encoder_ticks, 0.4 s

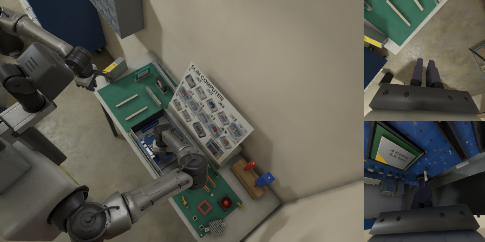R joints 74 21 -120 85 91 -80 -154, 419 -163 38, -38 -32 -87, 65 -76 -1, 0. L joints 119 52 -125 131 -84 70 6, 390 229 323, 0 -1 -100, -91 -41 0, 12. Torso joints 467. Base. Camera 136 -412 1254, 38 23 -90, 65 -76 8
2892,2290,681,3019,3086,1141,292,0,3401,2642,623,3538,1093,2844,2121,12,467,0,0,2048

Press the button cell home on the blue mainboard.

2891,2289,684,3020,3085,1137,294,3,3404,2643,624,3538,1096,2846,2119,12,466,0,0,2049
